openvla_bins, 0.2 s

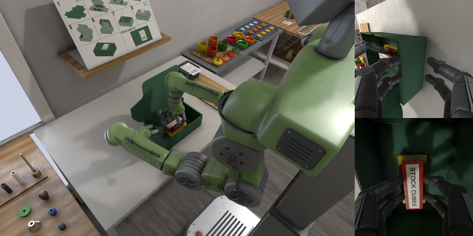R -15 21 1147, -3 69 72, -71 -53 47, 30, tips 18 -24 146, 18 22 146, -18 23 146, -18 -23 146. L -104 96 1055, 46 15 88, -53 83 14, 45, tips 18 30 146, 18 -31 146, -18 -31 146, -18 30 147. Base. Camera 1703, 3 -69 -72

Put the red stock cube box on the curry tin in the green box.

128 128 128 128 128 128 32 128 128 128 128 128 128 128 128 128 128 128 128 128 128 128 128 128 128 61 128 128 128 128 128 128 128 128 128 128 128 128 128 128 128
